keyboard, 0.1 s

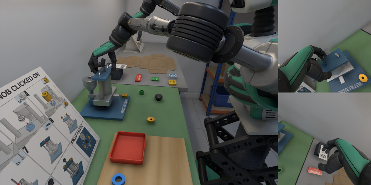R -30 151 927, 0 100 0, -96 0 27, 42, tips 15 18 124, 24 75 125, 6 76 125, -10 40 66, -22 39 59. L -142 246 668, -3 100 1, 99 3 -10, 51, tips 15 -14 124, 24 -80 125, 6 -80 125, -10 -40 63, -22 -39 57. Base. Camera 422, 1 46 89, 100 -2 0

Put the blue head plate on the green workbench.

R> x1 L> r6 w1 x15 thumb 0 -2 -1 index 0 3 -1 middle 0 3 -1 ring 0 0 -1 little 0 -1 -1
